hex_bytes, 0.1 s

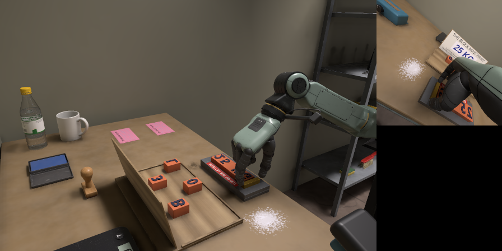R 175 412 630, -1 100 0, -86 0 -51, 37, tips 20 17 149, 19 92 150, 8 54 75, -14 51 67. Camera 464, 1 39 92, 100 -1 0

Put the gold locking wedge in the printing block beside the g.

83F80F7328008008009508007E080080082C7FF8008008268007E6833
